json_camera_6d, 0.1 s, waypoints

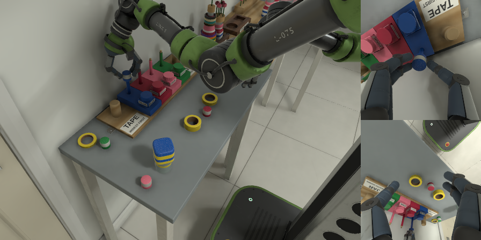R 206 -158 919, -18 69 70, 24 72 -65, 89, tips 0 -53 146, 12 53 147, -12 52 147. L -183 -157 913, 2 65 76, -88 37 -29, 28, tips 0 21 144, 12 -24 147, -12 -25 147. Base. Camera 689, 3 -69 -72
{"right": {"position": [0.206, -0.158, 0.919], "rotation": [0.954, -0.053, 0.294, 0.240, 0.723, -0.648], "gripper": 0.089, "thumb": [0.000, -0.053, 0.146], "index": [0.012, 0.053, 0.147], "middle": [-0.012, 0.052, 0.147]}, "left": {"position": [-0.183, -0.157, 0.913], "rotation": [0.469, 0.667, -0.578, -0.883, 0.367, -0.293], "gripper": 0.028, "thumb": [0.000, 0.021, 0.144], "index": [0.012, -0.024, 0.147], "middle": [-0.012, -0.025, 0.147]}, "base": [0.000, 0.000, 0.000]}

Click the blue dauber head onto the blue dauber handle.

{"right": {"position": [0.188, -0.143, 0.922], "rotation": [0.959, -0.026, 0.283, 0.213, 0.726, -0.654], "gripper": 0.069, "thumb": [0.000, -0.042, 0.146], "index": [0.012, 0.042, 0.147], "middle": [-0.012, 0.041, 0.147]}, "left": {"position": [-0.149, -0.145, 0.876], "rotation": [0.470, 0.666, -0.580, -0.883, 0.364, -0.297], "gripper": 0.037, "thumb": [0.000, 0.027, 0.145], "index": [0.012, -0.026, 0.147], "middle": [-0.012, -0.027, 0.147]}, "base": [0.000, -0.001, 0.000]}
